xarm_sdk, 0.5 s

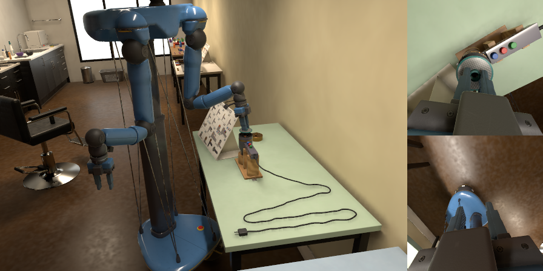R 133 -520 188, 0 0 -100, -82 -58 0, 40. L 367 249 230, 21 2 -98, 8 -100 0, 19. Base. Camera 1163 -1146 886, -56 72 -40, 80 60 -5
right.set_servo_cartesian([132.5, -520.2, 188.2, 180.0, 0.2, -54.8])
right.set_gripper_position(363)
left.set_servo_cartesian([366.7, 249.4, 230.2, 180.0, -11.9, 4.8])
left.set_gripper_position(175)
base.move(0.0, 0.0, 0.0)

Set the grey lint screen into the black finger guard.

left.set_servo_cartesian([366.9, 249.4, 214.8, 179.9, -11.8, 4.9])
left.set_gripper_position(3)
base.move(0.0, 0.1, 0.0)
